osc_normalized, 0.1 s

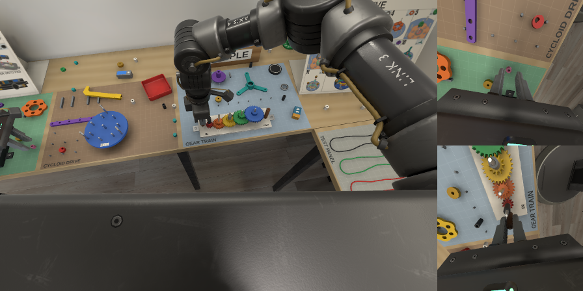R 474 51 59, 1 0 -100, -99 -15 -1, 13. L 398 643 39, 0 0 -100, -99 -15 0, 24. Base. Camera 107 -1 631, 42 0 -91, -1 -100 0

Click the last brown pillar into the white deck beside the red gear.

[0.000, 0.000, -0.012, 0.000, 0.000, 0.000, 1.00, -0.001, 0.004, -0.006, 0.000, 0.000, 0.000, 0.57, 0.000, 0.000, 0.000]
